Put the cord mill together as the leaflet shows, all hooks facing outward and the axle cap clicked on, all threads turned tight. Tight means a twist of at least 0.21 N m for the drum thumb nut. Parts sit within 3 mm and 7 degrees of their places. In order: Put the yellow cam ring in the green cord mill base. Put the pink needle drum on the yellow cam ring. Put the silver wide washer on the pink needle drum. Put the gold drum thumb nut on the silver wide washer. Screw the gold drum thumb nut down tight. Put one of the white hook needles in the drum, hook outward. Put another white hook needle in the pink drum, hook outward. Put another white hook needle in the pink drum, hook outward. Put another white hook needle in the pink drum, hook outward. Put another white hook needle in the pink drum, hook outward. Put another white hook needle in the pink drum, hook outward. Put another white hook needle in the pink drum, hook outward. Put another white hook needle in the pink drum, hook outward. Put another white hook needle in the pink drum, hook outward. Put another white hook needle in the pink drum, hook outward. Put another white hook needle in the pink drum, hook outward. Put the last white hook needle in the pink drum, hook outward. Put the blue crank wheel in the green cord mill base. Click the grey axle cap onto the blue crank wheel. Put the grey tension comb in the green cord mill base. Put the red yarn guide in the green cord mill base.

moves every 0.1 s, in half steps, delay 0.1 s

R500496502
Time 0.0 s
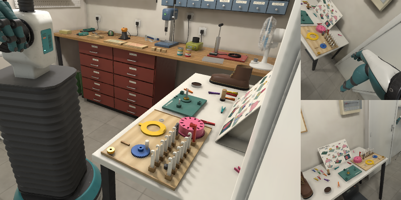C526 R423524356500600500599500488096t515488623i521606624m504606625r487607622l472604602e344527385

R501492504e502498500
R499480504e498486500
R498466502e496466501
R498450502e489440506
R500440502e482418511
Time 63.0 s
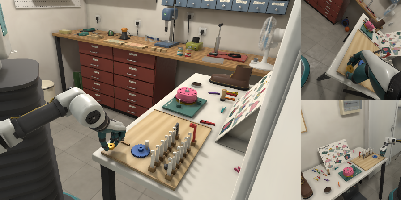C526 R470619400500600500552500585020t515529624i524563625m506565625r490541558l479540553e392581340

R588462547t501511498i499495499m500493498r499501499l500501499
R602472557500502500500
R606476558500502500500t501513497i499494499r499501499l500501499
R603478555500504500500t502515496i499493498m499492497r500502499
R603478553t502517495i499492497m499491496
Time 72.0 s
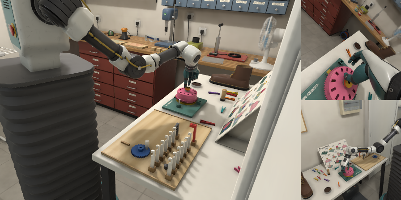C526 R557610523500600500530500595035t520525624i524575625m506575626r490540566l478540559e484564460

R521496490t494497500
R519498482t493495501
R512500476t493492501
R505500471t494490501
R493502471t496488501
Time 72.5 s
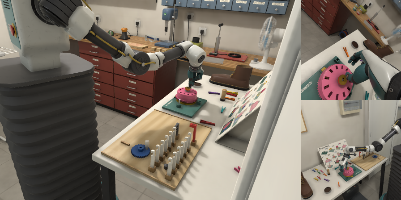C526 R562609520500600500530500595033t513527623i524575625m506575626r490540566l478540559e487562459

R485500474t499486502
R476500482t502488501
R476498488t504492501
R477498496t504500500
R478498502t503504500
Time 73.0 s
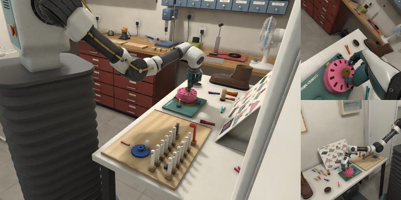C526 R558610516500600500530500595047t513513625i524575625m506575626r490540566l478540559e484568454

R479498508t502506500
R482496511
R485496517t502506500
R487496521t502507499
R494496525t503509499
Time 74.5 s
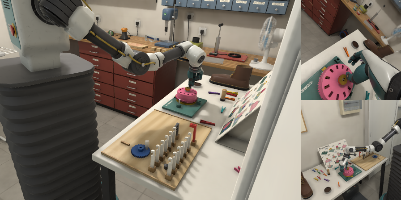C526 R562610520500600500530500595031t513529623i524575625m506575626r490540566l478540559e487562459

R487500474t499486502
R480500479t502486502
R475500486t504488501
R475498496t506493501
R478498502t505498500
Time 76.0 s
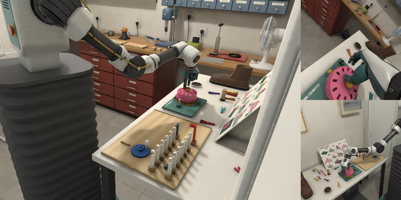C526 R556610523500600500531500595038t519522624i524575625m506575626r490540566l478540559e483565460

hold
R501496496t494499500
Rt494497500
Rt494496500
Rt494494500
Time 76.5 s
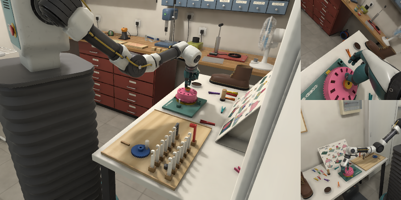C526 R557610524500600500531500595035t516525624i524575625m506575626r490540566l478540559e483564460

Rt495493501
R505496493t495492501
R515496491t495492501
R522496486t494491500
R523496480t493490500
R518498474t493489500
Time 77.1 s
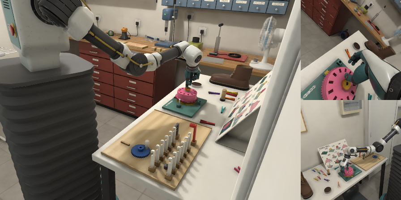C526 R559610524500600500531500595035t516525624i524575625m506575626r490540566l478540559e486562460

R509500470t494486501
R499502470t498486501
R489500472t501487501
R482498479t504492500
R479496487t505503500
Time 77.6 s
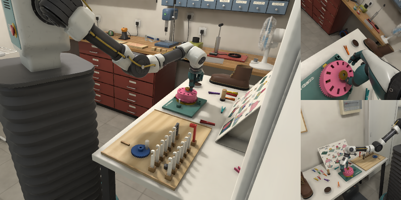C526 R561610517500600500530500595049t510511624i524575625m506575626r490540566l478540559e485565456

R479498494t504508500
R480498500t503508500
R478498504t502506500
R480496512t503505500
R481496518t504506500
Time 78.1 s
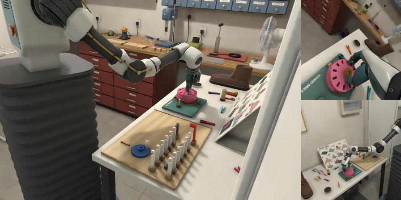C526 R557610516500600500530500595045t512515624i524575625m506575626r490540566l478540559e482569454

R485496521t504507500
R490496524t504509500
R500496524t502509499
R507496525t500509499
R515494518t498507499
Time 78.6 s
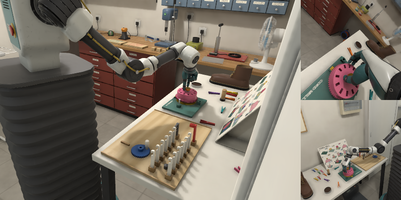C526 R555611521500600500530500595040t519520625i524575625m506575626r490540566l478540559e482567458

R520496509
R522494500t496501500
R523496494t495499500
R520496486t494496500
R515498479t493494500
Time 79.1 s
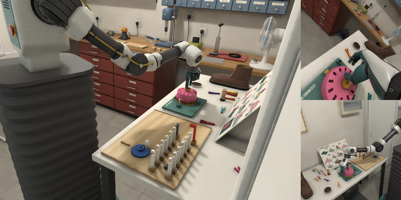C526 R560610523500600500530500595033t519527624i524575625m506575626r490540566l478540559e486562460

R507500472t494491501
R499500472t495489501
R489500472t497486501
R482500477t501486501
R477500484t503488501
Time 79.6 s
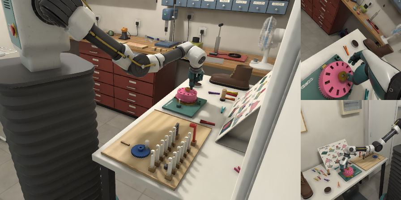C526 R561610517500600500530500595039t509521623i524575625m506575626r490540566l478540559e485565456

R474498492t505492501
R476498500t504499501
R479498506t503503501
R482498511t502506500
R484496513t501506500
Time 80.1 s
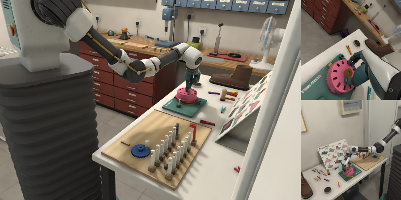C526 R556610516500600500530500595047t514513625i524575625m506575626r490540566l478540559e482569455

R487496519t501507499
R492496522t501508499
R498496525t501509499
R506496523t500510499
R516494520t499510499
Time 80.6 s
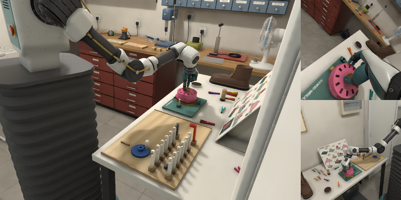C526 R554611521500600500530500595045t517516625i524575625m506575626r490540566l478540559e481567458

R522494510
R525494502t497505499
R525496492t495501500
R522496484t494498500
R517498479t494495501
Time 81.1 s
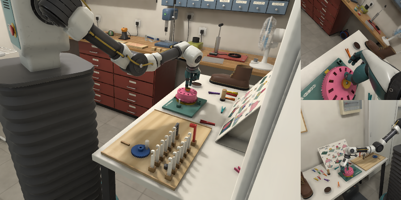C526 R559610523500600500530500595033t518527623i524575625m506575626r490540566l478540559e486562460

R508498474t494492501
R499500472t496489501
R491500471t498487502
R484500477t501485502
R477500484t503486502
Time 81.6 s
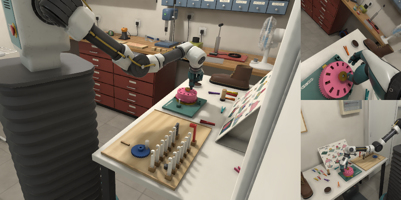C526 R561610518500600500530500595036t509524623i524575625m506575626r490540566l478540559e485565456

R474500492t506490501
R475498498t507495501
R478498504t505500500
R481496509t502504500
R484498513t500507500
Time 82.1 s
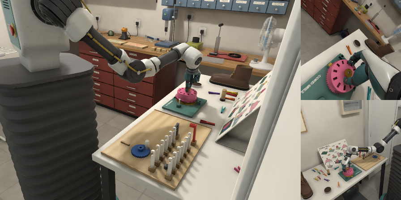C526 R556611517500600500530500595048t516512625i524575625m506575626r490540566l478540559e482569455

R489496516
R493496519t499507499
R500494524t499507499
R506496523t498507499
R513494518t498508499
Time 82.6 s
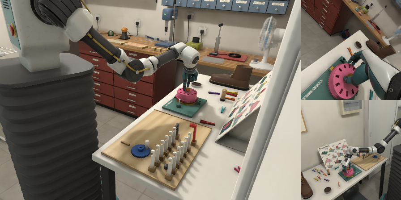C526 R554611521500600500530500595045t517515625i524575625m506575626r490540566l478540559e482567458

R518496511t497507499
Rt496505499
Rt494502499
hold
Rt494498500
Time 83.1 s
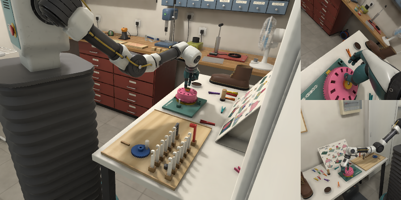C526 R557611524500600500530500595036t517524623i524575625m506575626r490540566l478540559e483564460

Rt494496501
R501496496t494495501
R511496494t494494501
R519496491t494493500
R523496484t494492500
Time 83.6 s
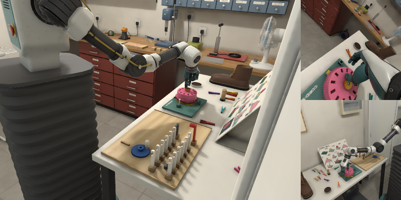C526 R558611524500600500530500595036t516524624i524575625m506575626r490540566l478540559e485563461

R518498476t494491500
R511498472t495489501
R501500471t497487501
R491500471t500486501
R484500477t503487501
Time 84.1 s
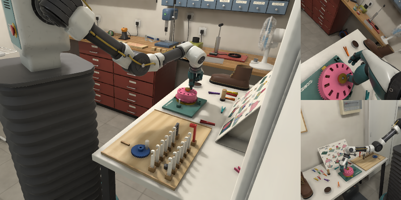C526 R562610519500600500530500595039t508521624i524575625m506575626r490540566l478540559e486564457

R479500483t505492501
R480496491t505498500
R479498498t504505500
R480496502t502508500
R479498508t501507500
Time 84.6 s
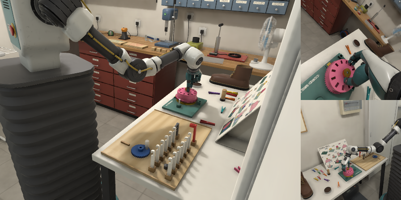C526 R557611516500600500530500595048t514512625i524575625m506575626r490540566l478540559e483569454

R480496512t501507500
R479496508t501507500
R481496497t501508499
R494496487t501507499
R507496481t500502499
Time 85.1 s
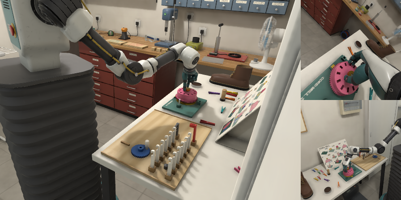C526 R553611517500600500530500595040t515520624i524575625m506575626r490540566l478540559e480571454

R514496475t500498500
R514496477
R508496486
hold
R496496501t500499500
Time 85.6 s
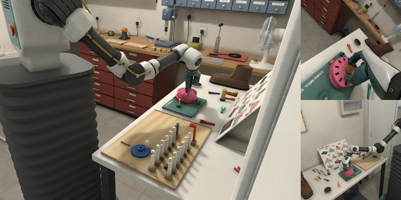C526 R556611512500600500530500595040t515520624i524575625m506575626r490540566l478540559e482571451

hold
hold
Rt500511500i500488500m500488500
R498498498500502500500
Rt500511500i500488500m500488500
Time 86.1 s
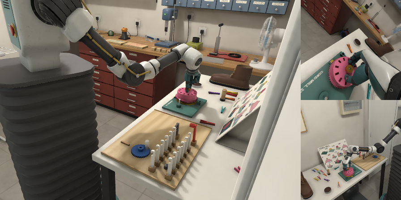C526 R556611512500600500530500595030t515524624i524569626m506570626r490540566l478540559e482571451

R498498500t500503500
Rt500504499i499496499m500497499
R498500498500502500500t501517494i498491496m500492495r500500498l501500498
R496498499500512500500t503529489i497486494m500488493r500500497
R496498499500524500500t503529488i498485494m500487493l501500497
